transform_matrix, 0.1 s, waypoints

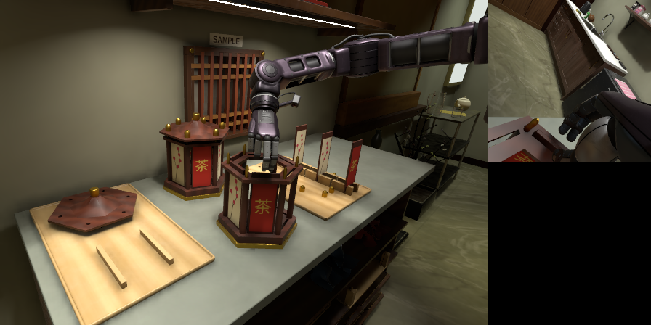R 486 77 210, -1 4 -100, -49 87 4, 16, tips 13 24 104, 20 52 105, 6 53 105, -9 34 53, -19 34 48. Base. Camera 264 618 446, 42 -82 -37, -88 -48 6
matrix: -0.870 -0.493 -0.009 0.486 -0.493 0.869 0.037 0.077 -0.011 0.037 -0.999 0.210; gripper: 0.016; thumb: 0.013 0.024 0.104; index: 0.020 0.052 0.105; middle: 0.006 0.053 0.105; ring: -0.009 0.034 0.053; little: -0.019 0.034 0.048
base: 0.000 0.000 0.000

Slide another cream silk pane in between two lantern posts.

matrix: -0.870 -0.493 -0.015 0.489 -0.493 0.869 0.042 0.073 -0.008 0.044 -0.999 0.222; gripper: 0.022; thumb: 0.013 0.022 0.104; index: 0.020 0.056 0.105; middle: 0.006 0.057 0.105; ring: -0.009 0.034 0.055; little: -0.018 0.034 0.049
